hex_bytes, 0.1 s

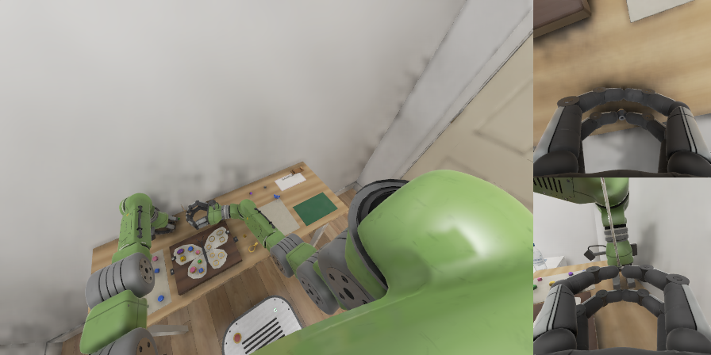R -339 690 367, -99 0 -11, -11 0 99, 3, tips 18 -12 131, 18 7 131, -18 6 130, -18 -6 130. L -468 799 356, -2 99 10, -98 0 -19, 0, tips 18 8 130, 18 -5 130, -18 -13 131, -18 13 130. Base. Camera 802, 0 76 64, 100 0 0

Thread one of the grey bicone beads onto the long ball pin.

800800800800800800FFD8008008008008008008008008008008008008538037FC800800800FF1800800800800800800800800800800800800800800800
